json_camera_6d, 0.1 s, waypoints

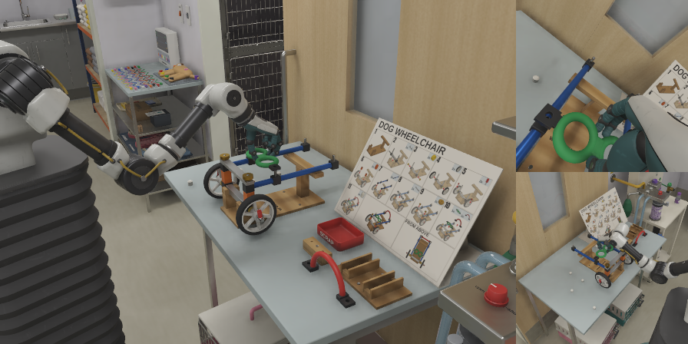R 17 -50 1432, 5 91 42, 90 -22 37, 33, tips 15 22 124, 23 69 125, 7 69 125, -10 43 56, -22 41 51. Base. Camera 734, -5 -91 -42
{"arm": {"position": [0.017, -0.050, 1.432], "rotation": [-0.430, -0.361, 0.828, 0.902, -0.224, 0.370], "gripper": 0.033, "thumb": [0.015, 0.022, 0.124], "index": [0.023, 0.069, 0.125], "middle": [0.007, 0.069, 0.125], "ring": [-0.010, 0.043, 0.056], "little": [-0.022, 0.041, 0.051]}, "base": [0.000, 0.000, 0.000]}

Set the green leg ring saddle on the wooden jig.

{"arm": {"position": [0.016, -0.047, 1.434], "rotation": [-0.430, -0.361, 0.827, 0.901, -0.224, 0.371], "gripper": 0.018, "thumb": [0.017, 0.042, 0.119], "index": [0.024, 0.060, 0.123], "middle": [0.006, 0.060, 0.122], "ring": [-0.010, 0.043, 0.056], "little": [-0.021, 0.041, 0.051]}, "base": [0.000, 0.000, 0.000]}
